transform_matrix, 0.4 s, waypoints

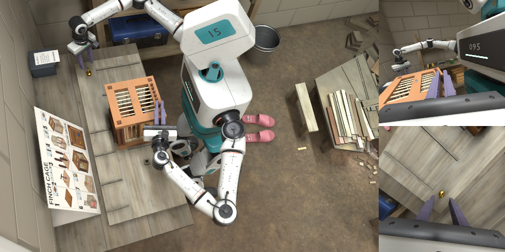R 523 -401 962, 0 0 -100, 85 53 0, 46. L 280 12 1134, -27 -96 -7, -96 27 -1, 11. Base. Camera 542 706 2328, -26 -41 -87, -94 32 12
right matrix: -0.528 0.849 0.004 0.523 0.849 0.528 0.003 -0.401 0.000 0.005 -1.000 0.962; gripper: 0.046
left matrix: -0.026 -0.964 -0.265 0.280 -0.067 0.267 -0.962 0.012 0.997 -0.008 -0.071 1.134; gripper: 0.011
base: 0.000 0.000 0.000

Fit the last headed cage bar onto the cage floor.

right matrix: -0.526 0.850 0.000 0.523 0.850 0.526 0.015 -0.401 0.013 0.008 -1.000 0.954
left matrix: -0.015 -0.964 -0.267 0.280 -0.069 0.267 -0.961 0.012 0.997 0.004 -0.071 1.130; gripper: 0.000
